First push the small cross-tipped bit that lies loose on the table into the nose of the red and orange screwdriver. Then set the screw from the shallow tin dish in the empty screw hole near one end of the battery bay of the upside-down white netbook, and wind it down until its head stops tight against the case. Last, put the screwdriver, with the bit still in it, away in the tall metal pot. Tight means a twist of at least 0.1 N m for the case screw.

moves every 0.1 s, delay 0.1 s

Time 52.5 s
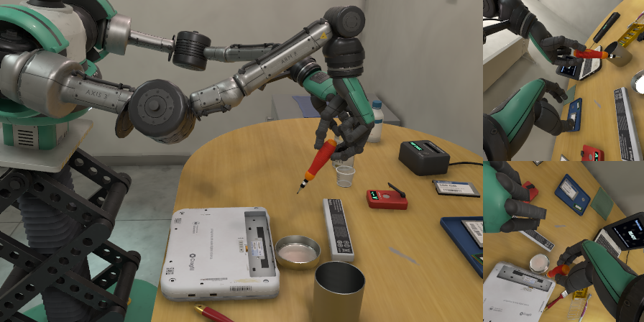C526 R541584436447585496584552486016t516530624i525560625m506562625r490543556l478542551e469560429 L554588471549584477471541586044t515483624i523424625m506424625r490460566l478461559e466566563

R504499492499503503500 L499500494501499496500
hold
Rt501514496i498494498m500492496
hold
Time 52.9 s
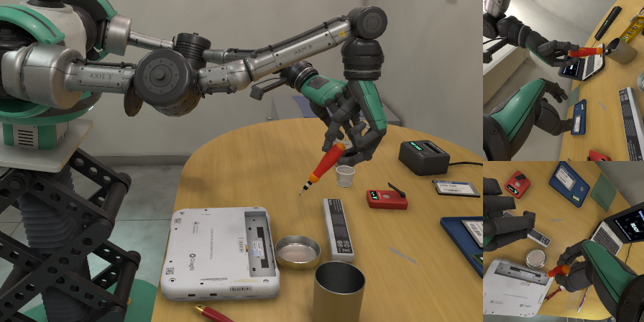C526 R543584432441581498580557482016t516530624i525560625m506562625r490543556l478542551e471552432 L555588468555581478473542587044t515483624i523424625m506424625r490460566l478461559e466567561

R500501499m500492497 L500500500
R500505499t500514496e501508499 L500505500e500510499
R500513500e503520498 L500514500e500524498
R500522500e505532498 L501524500500500501500e501536498
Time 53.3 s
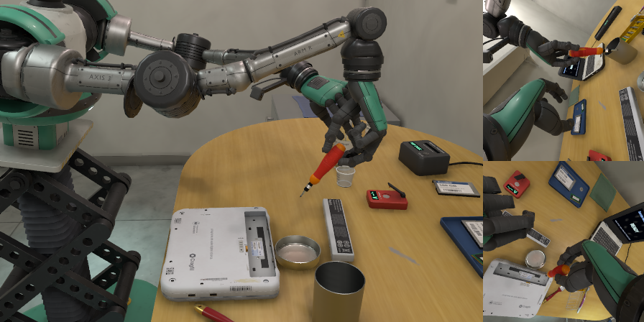C526 R543584432442581498580557481016t516530624i524561625m507563625r490543556l478542551e471553432 L555588468555580478473542587044t515483624i523424625m506424625r490460566l478461559e466568561

R501527500500500501500e505537497 L502528500e502539498
R501528500e505535492 L501528500e503539499
R500522500e504528485 L500522500500500500500e504535501
R499520500e503523481 L499520500e505533501
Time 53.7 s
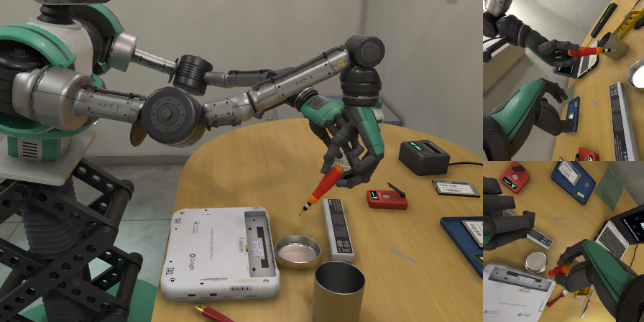C526 R543596432441581497580558482016t516530624i524561625m507563625r490543556l478542551e473568430 L555601468554581478472542587044t515483624i523424625m506424625r490460566l478461559e467584560

R499519500500500500500t501515495m499491496e503520481 L500519500e505532501
R499520500t501516495i498493498e503520481 L500519500e505533501
R499519500t501514496i498494498e503520482 L500518500e505533501
R499519500500500500500e503519483 L499518500e505533501
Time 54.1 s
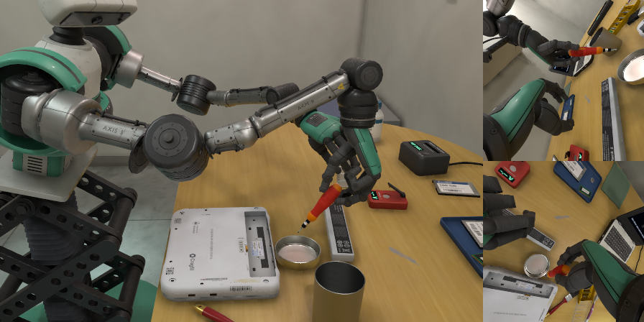C526 R543605432441581497580557481016t516530624i524561625m506563625r490543556l478542551e474578422 L555609468554581478473542587044t515483624i523424625m506424625r490460566l478461559e469598560

R499515500e504517485 L499515500e506532500
R498509500m500492497e505517487 L499509500e507530499
R498501500e503509491 L499500500500500499500e505520498
hold
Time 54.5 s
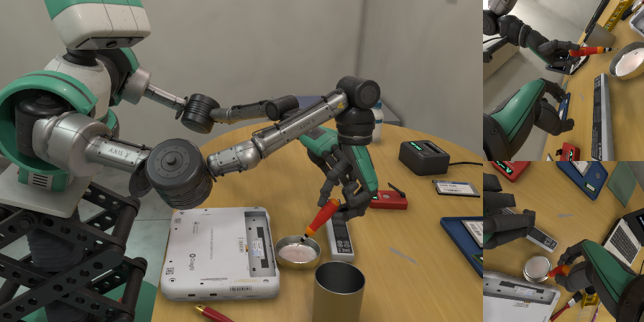C526 R543612432442581497580557481016t516530624i523561625m506562625r490543556l478542551e476586415 L555616468554581478472542587044t515483624i523424625m506424625r490460566l478461559e471612560

hold
R498500501
R500502500500500500500
R501502500
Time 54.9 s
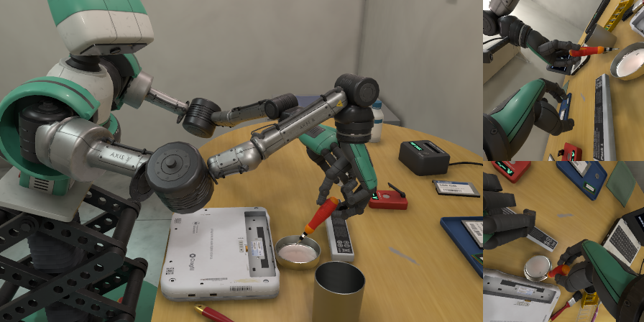C526 R542611432442581497580557481016t516530624i523561625m506562625r490543556l478542551e476586414 L554615468555580478473542587044t515483624i523424625m506424625r490460566l478461559e472614560

R502505500500500502500
R503510501500500504500t499514496 L499500500
R504515502500500506500
R506518501499500507500
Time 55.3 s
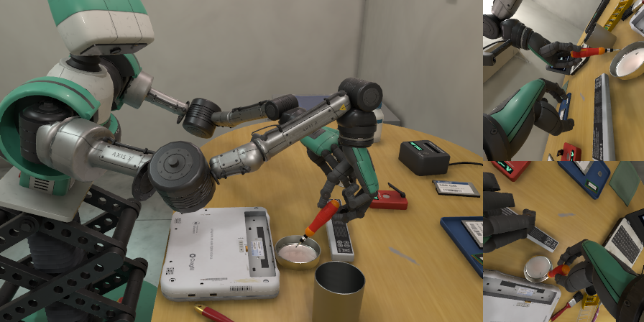C526 R543613432439579497578559481016t516530624i523561625m506562625r490543556l478542551e477586416 L555615468555581478473542587044t515483624i523424625m506424625r490460566l478461559e472614560

R506518501499500508500
R505518502500500508500t500515496m500491496 L500500500
R503514502500500505500t500517495i499492498m500490496
R501509501t500515495i499493498m500491496
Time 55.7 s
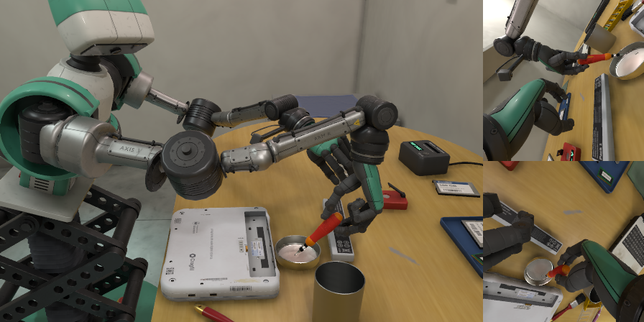C526 R545621433430572497571568481016t515530624i523561625m506563625r490543556l478542551e480584425 L555616468555581478473542587044t515483624i523424625m506424625r490460566l478461559e472614560

R500505500t500514496i499494498
R500502499
hold
hold
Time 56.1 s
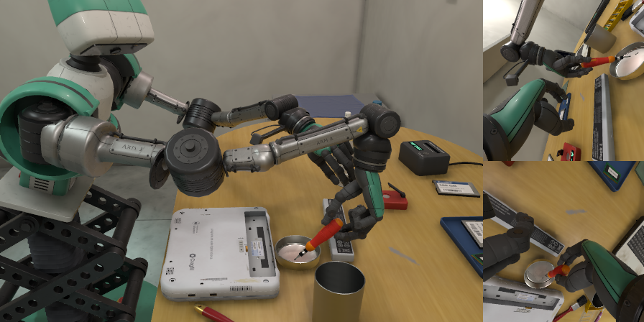C526 R546624433429571497570569481016t515530624i524561625m506562625r490543556l478542551e481585426 L555615468555581478473542587044t515483624i523424625m506424625r490460566l478461559e472614560

R499502500
R498504500
R498503500
R498501500
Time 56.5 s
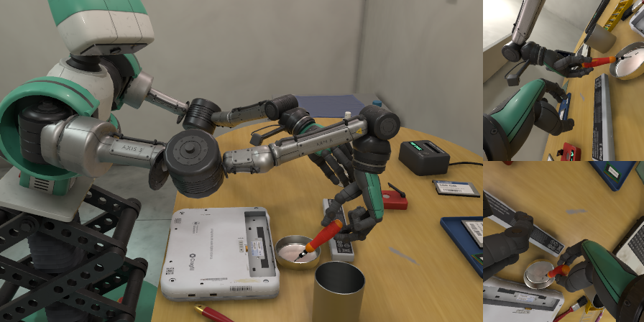C526 R545625433430571497570569481016t515530624i524561625m506562625r490543556l478542551e480586426 L555615468555581478473542587044t515483624i523424625m506424625r490460566l478461559e472614560

R498501500
R497500500
hold
R498500500
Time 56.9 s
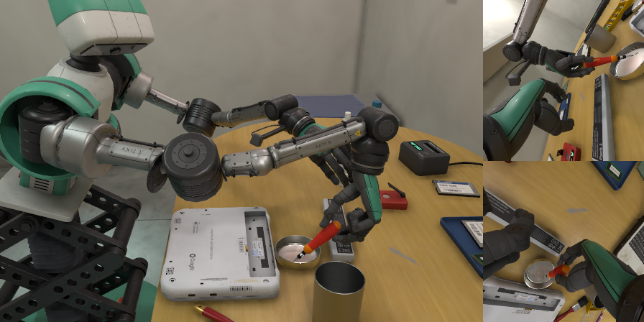C526 R545625433430571497570569481016t515530624i524561625m506562625r490543556l478542551e480587424 L555615468555581478473542587044t515483624i523424625m506424625r490460566l478461559e472614560

hold
hold
R500498500
R501497500
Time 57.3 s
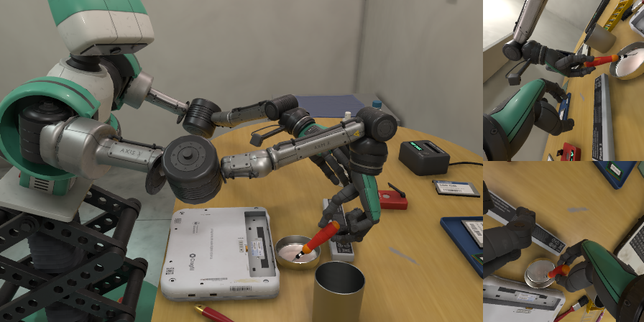C526 R544625433429571497570569481016t515530624i524561625m506562625r490543556l478542551e480587424 L555615468555581478473542587044t515483624i523424625m506424625r490460566l478461559e472614560

R501496500
R501496500
R502495500
R502494500
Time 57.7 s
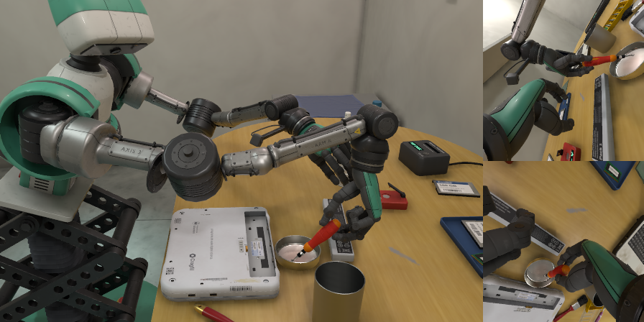C526 R545624433430571497570569481016t515530624i524561625m506562625r490543556l478542551e480586424 L555616468555581478473542587044t515483624i523424625m506424625r490460566l478461559e472614560

hold
hold
hold
R501499498
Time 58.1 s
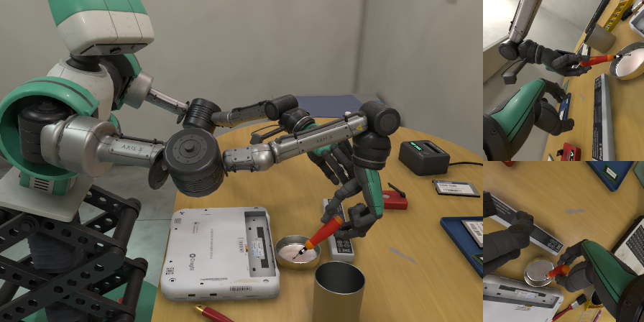C526 R545622433430571497570569481016t515530624i524561625m506562625r490543556l478542551e480585426 L555616468555581478473542587044t515483624i523424625m506424625r490460566l478461559e472614560

R502498495
R503497493
R503498491
R502498492
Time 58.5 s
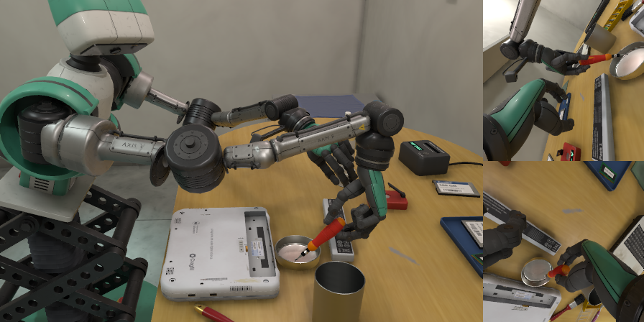C526 R546622430429571497570569481016t515530624i524561625m506562625r490543556l478542551e481583427 L555616468555581478473542587044t515483624i523424625m506424625r490460566l478461559e472614560

R502498494
hold
hold
hold
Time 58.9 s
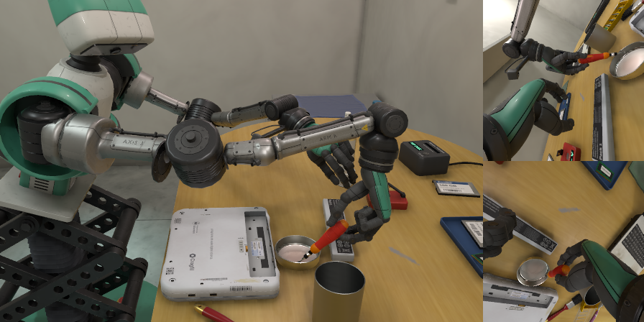C526 R547621428429571497570569481016t515530624i524561625m506562625r490543556l478542551e481581428 L555616468555581478473542587044t515483624i523424625m506424625r490460566l478461559e472614560

hold
R499500499
R498501498
hold
R499501499
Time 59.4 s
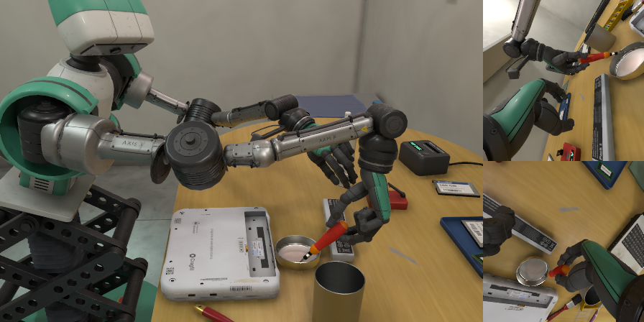C526 R547622428430571497570569481016t515530624i524561625m506562625r490543556l478542551e481582427 L555616468555581478473542587044t515483624i523424625m506424625r490460566l478461559e472614560

hold
R500499499
hold
R500498499
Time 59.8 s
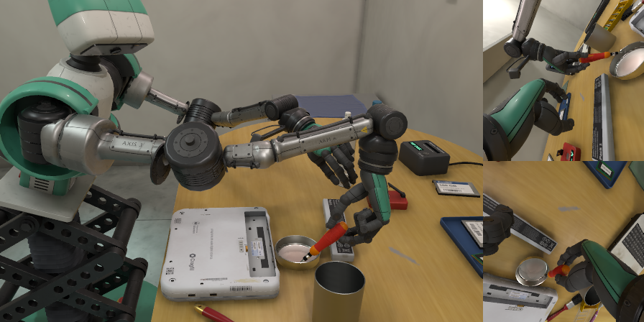C526 R547622427430571497570569481016t515530624i524561625m506562625r490543556l478542551e481582427 L555616468555581478473542587044t515483624i523424625m506424625r490460566l478461559e472614560

R500499499
R501499499
R501498499
hold
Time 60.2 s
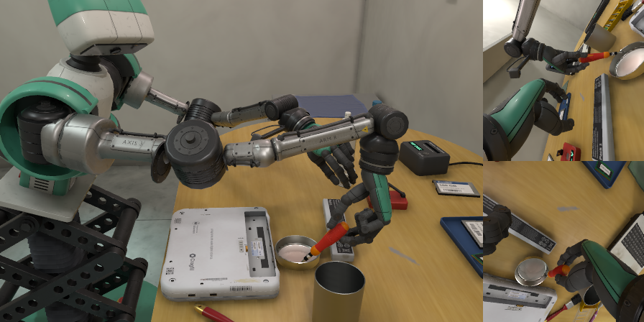C526 R547622427429571497570569481016t515530624i524561625m506562625r490543556l478542551e481581427 L555616468555581478473542587044t515483624i523424625m506424625r490460566l478461559e472614560

hold
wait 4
R499499500
hold
hold
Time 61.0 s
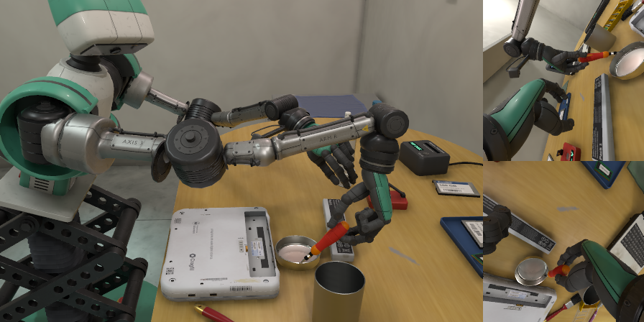C526 R547621427430571497570569481016t515530624i524561625m506562625r490543556l478542551e481581427 L555616468555581478473542587044t515483624i523424625m506424625r490460566l478461559e472614560

hold
R500499501
R500499503
R499499507
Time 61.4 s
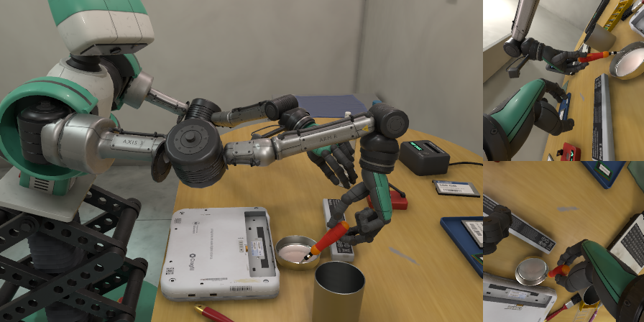C526 R547621427429571497570569481016t515530624i524561625m506562625r490543556l478542551e481581427 L555616468555581478473542587044t515483624i523424625m506424625r490460566l478461559e472614560

R498500510
R497500510
R497500509
R498500506
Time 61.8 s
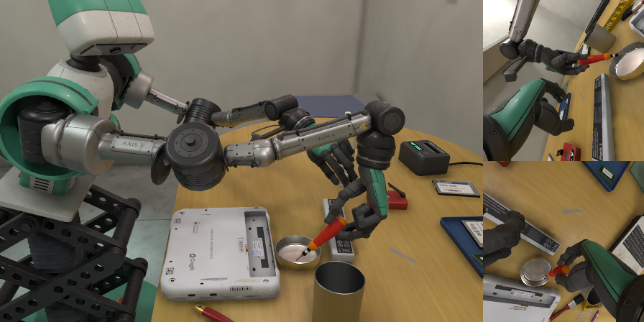C526 R546621431430571497570569481016t515530624i524561625m506562625r490543556l478542551e481582427 L555616468555581478473542587044t515483624i523424625m506424625r490460566l478461559e472614560

hold
hold
hold
R498492501501497499500 L499498502499500500500
R496484504503494498500 L499497505499499501500
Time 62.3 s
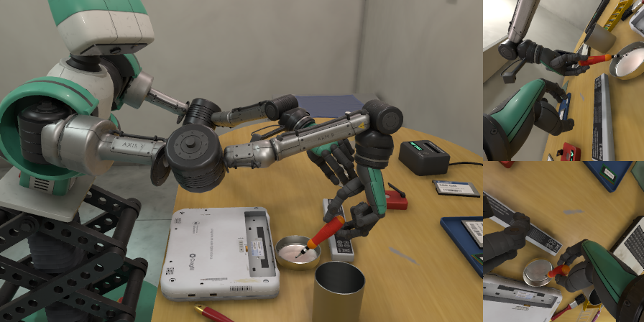C526 R546621432429571497570569481016t515530624i524561625m506562625r490543556l478542551e481583427 L555616468555581478473542587044t515483624i523424625m506424625r490460566l478461559e472614560

R492479508505490496500 L498497507
R488478512506486494500e491504476 L498497507499499501500
R484480516507483493500t500515495e488503472 L498496508499499502500
R480482519508481493500t501517495i499493498m500490496e487501471 L497495508499499502500
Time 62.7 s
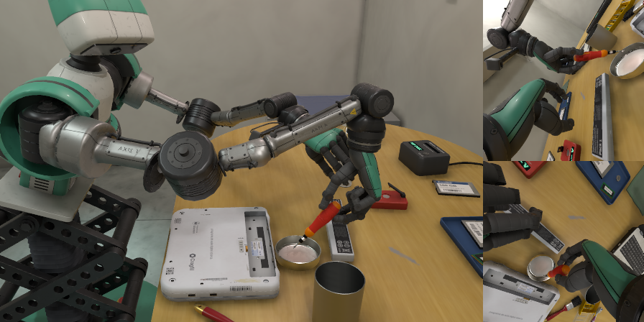C526 R544615434434574493575566493016t515530624i524561625m506562625r490543556l478542551e479584420 L554615470554581478472543586044t515483624i523424625m506424625r490460566l478461559e471615562

R478486520509480492500t501519494i498492498m500489495e485500471 L496495509499498502500
R477489519509479492500t501520493e484498471 L496497509498498503500
R477490518510479492500i498491497e484497474 L495495510498498503500
R477491517510479493500e485502478 L494497510498497504500e499499512
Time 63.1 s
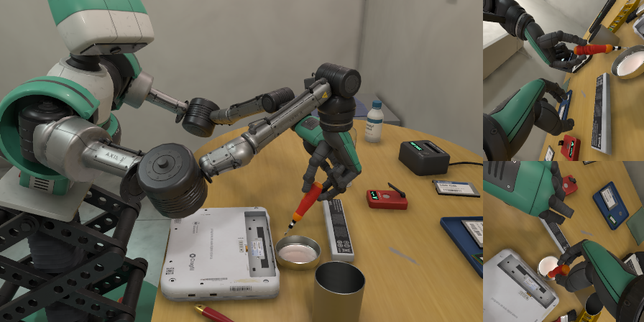C526 R537608442447583484580556522016t515530624i524561625m506562625r490543556l478542551e472584408 L553613474552582477468543584044t515483624i523424625m506424625r490460566l478461559e470615564

R478491515510480493500 L493495510498497503500
R478493514510480492500 L492497510498497504500
R479494512510479492500 L492497509498497504500
R479495511510479492500 L493497508498497504500
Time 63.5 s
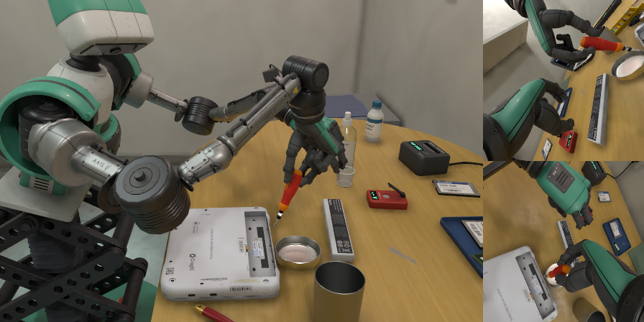C526 R528605449462591482575541552016t515530624i523561625m506562625r490543556l478542551e466586399 L550612478549584477463544582044t515483624i523424625m506424625r490460566l478461559e470615569

R479496510510479492500 L493499506498497504500
R479496509509479492500 L493499505498498503500
R479497508509480493500 L493499504498498503500
R479498508509480493500 L493500504498498503500
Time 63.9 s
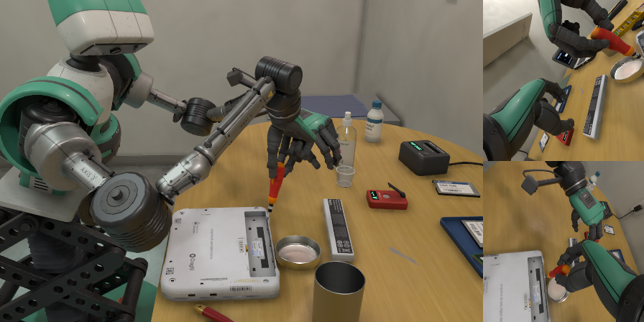C526 R519603454482598487555521580016t515530624i523561625m506562625r490543556l478542551e459590393 L546611481545586476456545578044t515483624i523424625m506424625r490460566l478461559e468617571

R481499507509481493500 L494500503499498502500
R483499505508482493500 L495500502499499502500
R487499503507486495500 L496499501499499502500
R491499503505490497500t500514496i499494498m500491496 L496500501
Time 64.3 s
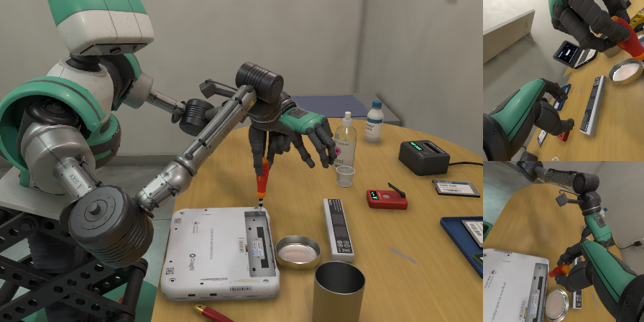C526 R512602457495600495535507593016t515530624i523561625m506562625r490543556l478542551e453593388 L544611482543587475453545576044t515483624i523424625m506424625r490460566l478461559e467618572

R495499502502495498500 L497500501500499501500
hold
hold
hold
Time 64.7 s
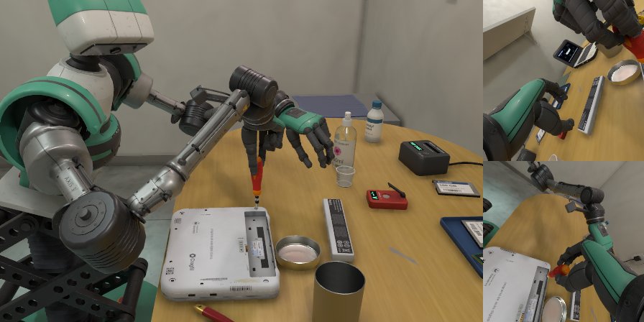C526 R509602458500600500523500597016t515530624i524561625m506562625r490543556l478542551e451593387 L543611483541588475451544575044t515483624i523424625m506424625r490460566l478461559e467619573

R500501500 L500501500
hold
Re496496500 L500501500e495495501
Re494492500 Le492490501
R499499500501500500500e492488500 L499499500e490487501
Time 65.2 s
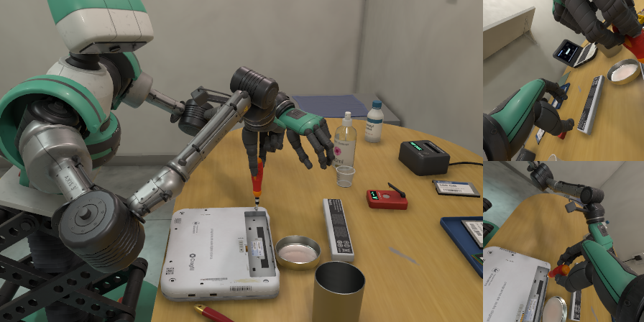C526 R509602458500600500523500597016t515530624i524561625m506562625r490543556l478542551e450593387 L543612483541588475451544575044t515483624i523424625m506424625r490460566l478461559e466618573

R499502500e491488500 Le489487501
Re491485500 L500502500e489485500
Re491483500 Le488483500
Re490482501 Le488482499
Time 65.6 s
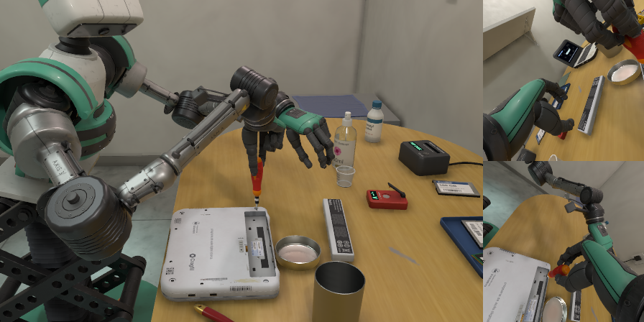C526 R509602458500600500523500597016t515530624i524561625m506562625r490543556l478542551e447587387 L543612482541588475451544575044t515483624i523424625m506424625r490460566l478461559e462612573

R499500501e490482501 Le488480499
Re491482502 Le488480499
Re492482502 Le489480498
R500499500e492482502 Le489480498
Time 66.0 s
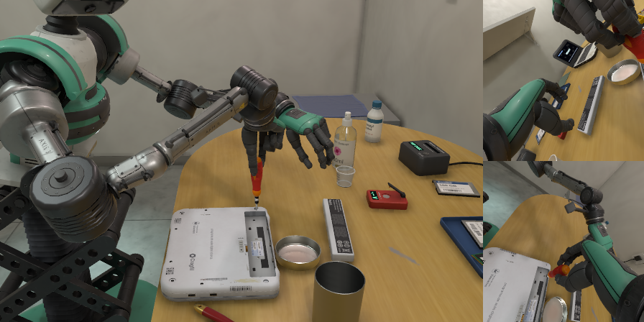C526 R509602458500600500523500597016t515530624i524561625m506562625r490543556l478542551e443580387 L543612483541588475451544575044t515483624i523424625m506424625r490460566l478461559e457604572

Re493483503 L499500501e490480497
Re493483503 Le490480497
Re494484503 Le492481496
R500499501e495486502 L500499499e494484497
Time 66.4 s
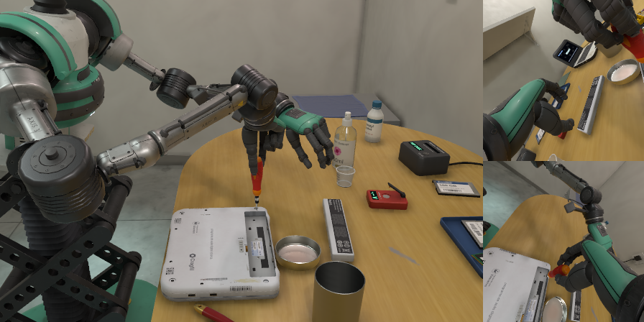C526 R509602458500600500523500597016t515530624i524561625m506562625r490543556l478542551e439572388 L543612483541588475451544575044t515483624i523424625m506424625r490460566l478461559e453595571

Re497489502 Le495487497
R500499500e497492502 Le496490498
R500498500e498494501 L500499501
R499498500e498497500
